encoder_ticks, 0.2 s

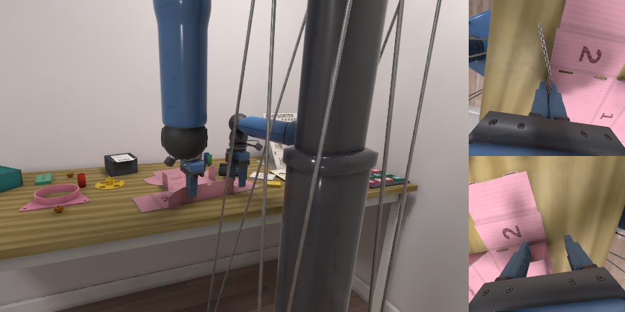R joints -18 -5 97 0 -92 -73, 390 -115 835, 0 0 -100, -100 -2 0, 64. L joints -25 -4 93 -1 -88 -63, 387 74 820, 4 0 -100, 100 3 4, 7. Torso joints 782. Base. Camera -452 419 1194, 82 -51 -25, -52 -86 3
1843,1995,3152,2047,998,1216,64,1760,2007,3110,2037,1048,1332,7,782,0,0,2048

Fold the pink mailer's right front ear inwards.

1795,2008,3140,2042,1010,1263,33,1761,2006,3101,2039,1056,1323,0,782,0,0,2048
